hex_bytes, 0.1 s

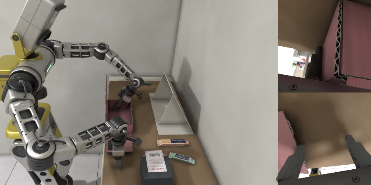R -51 770 677, -1 100 9, 9 9 -99, 71. L -98 775 1084, -59 81 -5, 9 0 -100, 9. Base. Camera 808, 3 52 85, 100 -6 0

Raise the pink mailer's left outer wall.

8087C17AC8CE7F9800587800800800800800800EC6800800800
